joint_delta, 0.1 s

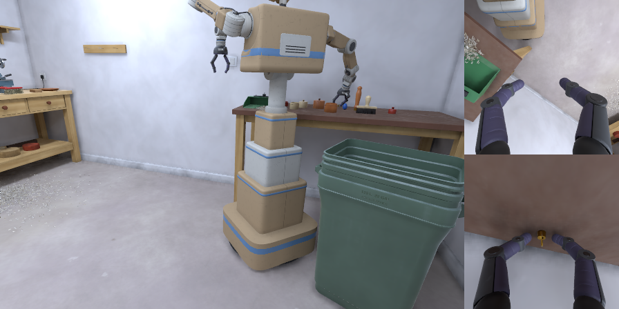R joints 65 82 -145 52 16 21 34, 239 -771 876, 43 -16 -89, 36 93 0, 34, tips 0 -25 146, 0 25 146. L joints 123 24 -116 112 -69 24 85, 361 198 1114, 0 1 -100, 1 100 1, 60, tips 0 39 146, 0 -38 147. Torso joints 617. Base. Camera -1212 881 1116, 85 -42 -32, -44 -90 2

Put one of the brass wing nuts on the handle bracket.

R461508566504475502475501t500500500i500500500 L500499500499500500500501t500500500i500500500 B500500500
